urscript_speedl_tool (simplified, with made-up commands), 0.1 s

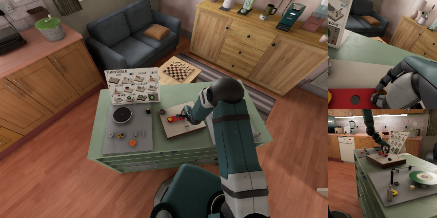R 131 856 484, -28 96 8, 28 0 96, 2, tips 18 35 123, 19 59 125, 7 45 62. Base. Head 32 58. Camera 942, 0 85 53, 100 0 0

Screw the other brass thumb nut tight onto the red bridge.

speedl(in_tool([0.000, 0.000, 0.000, 0.00, 0.00, 0.00]), a=5)
rq_move(255)
set_thumb([0.000, 0.000, 0.000])
set_index([0.000, 0.000, 0.000])
set_middle([0.000, 0.000, 0.000])
set_base([0.000, 0.000, 0.00])
set_head([0.00, 0.00])
